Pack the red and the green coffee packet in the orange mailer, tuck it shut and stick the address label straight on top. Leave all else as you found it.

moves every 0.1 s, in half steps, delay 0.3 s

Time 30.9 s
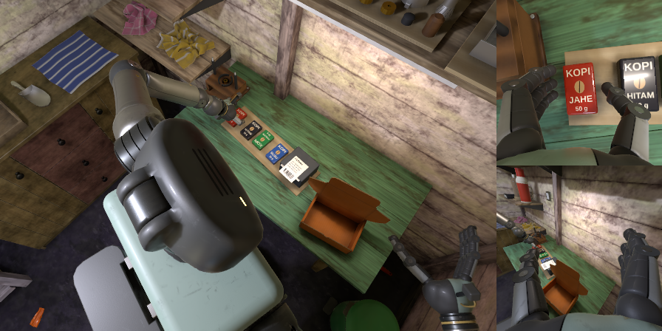C564 R597666286496507600598481505126t500425645i523574647m500574647r477574647e547706186 L482789452535584541558515420065t500543645i523461646m500461646r477461646e411671401

Lt500490500i500505500m500505500r500505500
Lt500499500i500501500m500501500r500501500
Lt500498500i500503500m500503500r500503500
Lt500498500i500503500m500504500r500503500
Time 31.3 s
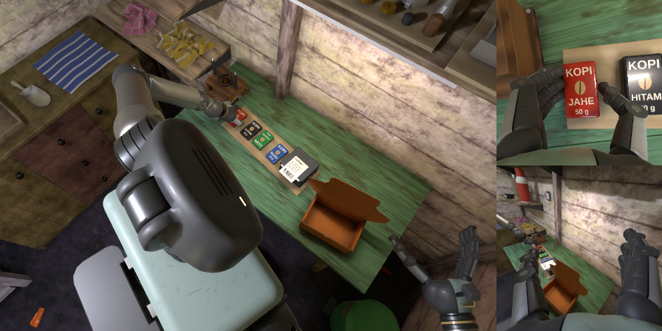C564 R597666286496507600598481505126t500425645i523574647m500574647r477574647e547706186 L482791451535584541558515420050t500537645i523470646m500469647r477470646e412672400

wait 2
L498494499t500497500i500502500m500503500r500503500
L498488499
L499476497i500502500m500503500
L501464498t500497500i500502500r500503500
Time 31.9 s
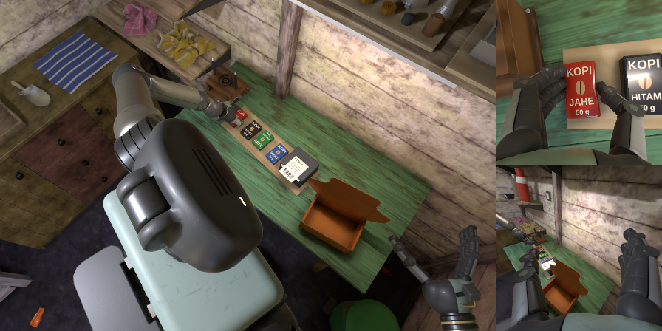C564 R597666286496507600598481505126t500425645i523574647m500574647r477574647e547706186 L482791451535584541558515420045t500535645i523473646m500472647r477473647e411672400

L500446500m500503500
L498430499500498500500t500497500i500502500e473458502
L498428499t500497499r500503499e468468494
L498434499e468472491
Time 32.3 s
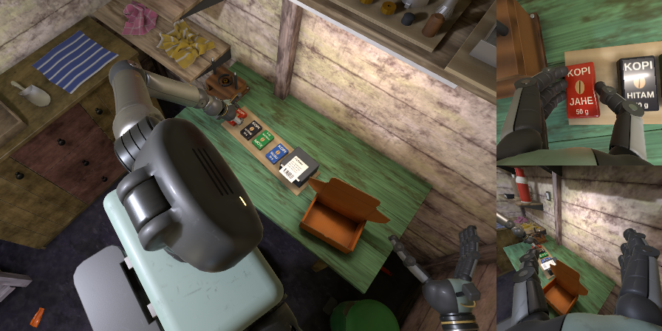C564 R597666286496507600598481505126t500425645i523574647m500574647r477574647e547706186 L482785451535584541558515420041t500533645i523476646m500475647r477474647e409666402

L498444499m500501500e475482491
L498458499t500499500r500502500e481488493
L500474500e490500493
L502486501500500500500e495502497
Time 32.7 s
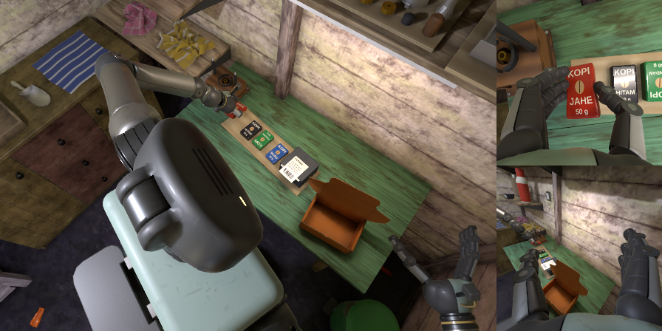C564 R596666286496507600598481505126t500425645i523574647m500574647r477574647e547706186 L482771451535584542558516420037t500532645i523477646m500476647r477475647e402659400

Le498502499
Lt500499500
hold
hold
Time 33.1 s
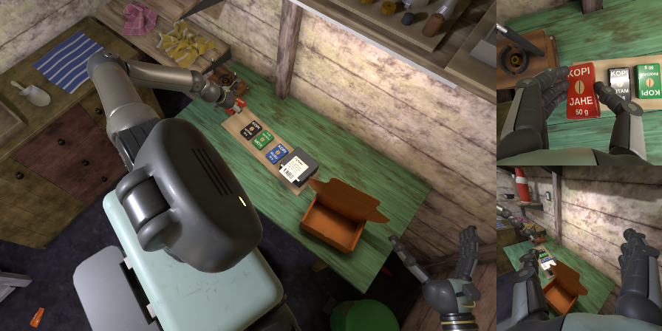C564 R597666286496507600598481505126t500425645i523574647m500574647r477574647e547706186 L482766451535584541558515420037t500532645i523477646m500477647r477475647e400659399

L506496483501502498500
L514494464499504497500
L528492435498506496500e492500495
L540488412497508493500e491508492
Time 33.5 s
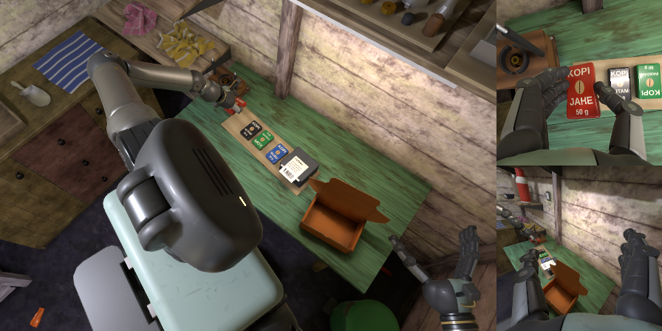C564 R597666286496507600598481505126t500425645i523574647m500574647r477574647e547706186 L482766451535584541558515420037t500532645i523477646m500477647r477476647e400659399

L547488397498508492500e493510493
L550486394498508489500e497520491
L553486392498510489500e496528488
L551488392497512491500
